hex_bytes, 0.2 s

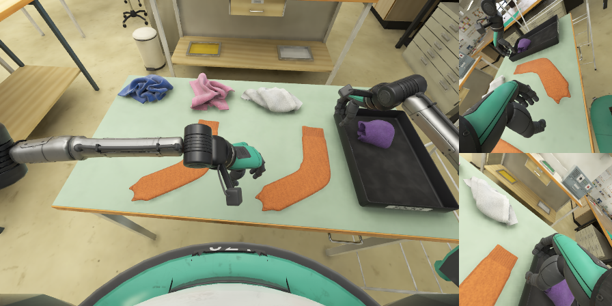R 371 472 445, 0 100 0, 12 0 99, 40, tips 15 20 124, 21 75 125, 4 76 125, -13 76 122, -27 78 109. L 43 470 222, -1 100 -1, -89 -1 -46, 42, tips 15 -18 124, 21 -75 125, 4 -75 125, -12 -76 121, -28 -78 109. Base. Head 0 54. Camera 1371, 0 84 54, 100 0 0

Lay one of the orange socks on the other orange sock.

9067FA8A28037FD7E79168008008008008008008008008008008008008008008008E36D28968027ED848911800800800800800800800800800800800800800800800800800800800800
